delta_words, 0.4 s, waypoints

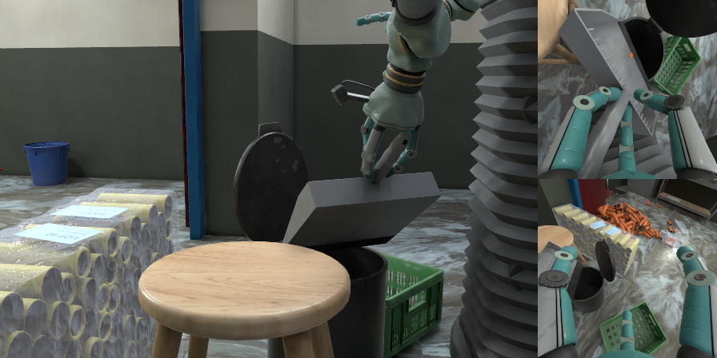R 261 -73 1305, -89 42 -20, -9 27 96, 142, tips 0 -82 147, 71 41 147, -71 41 147. L 182 154 899, -15 91 39, -36 -42 83, 22, tips 0 19 147, 18 -10 148, -15 -11 148. Camera 722, 0 19 98, 100 0 0

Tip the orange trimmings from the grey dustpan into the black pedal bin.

R near 1 tipaway 0 L left 6 up 10 away 16 tipnear 4 tipright 2 close 15t500501500i481505492m519505491
